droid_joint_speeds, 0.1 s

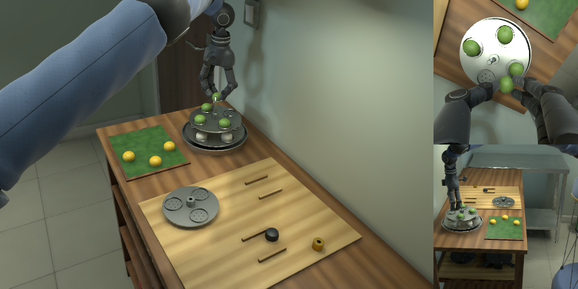R joints 113 -2 -128 47 -76 43 41, 1003 12 146, 0 3 -100, -11 99 3, 23, tips 0 -24 176, 15 22 178, -15 21 178. Torso joints 578. Base. Camera 160 -738 710, 62 54 -57, 68 -74 3

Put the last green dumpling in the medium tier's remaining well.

[0.02, 0.25, -0.01, 0.21, 0.15, -0.10, 0.28, 0.95, 0.000, 0.000, 0.000, 0.000, 0.000, 0.000, 0.000, 0.000, 0.000, -0.005, 0.000, 0.000, 0.00]
